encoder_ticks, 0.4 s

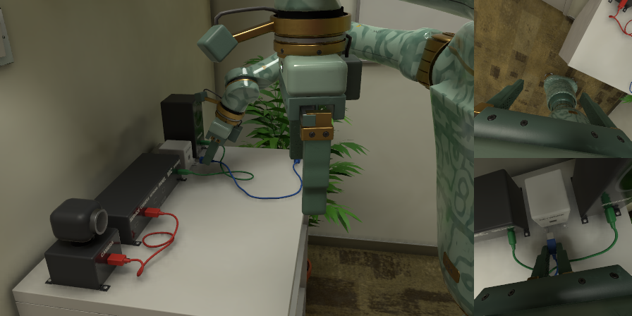R joints 114 65 -116 99 -128 64 -144, 599 -407 838, 44 -8 -90, -19 -98 0, 15. L joints 146 45 -104 111 163 -118 103, 435 199 1089, 0 0 -100, 0 -100 0, 110. Torso joints 218. Base. Camera 488 591 1280, 4 -91 -41, -100 -2 -4
3343,2788,727,3173,596,2780,414,15,3715,2563,863,3312,3903,711,3223,110,218,0,0,2048

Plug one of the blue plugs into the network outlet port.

3338,2785,728,3170,596,2775,416,0,3715,2564,863,3312,3903,711,3223,110,218,0,0,2048
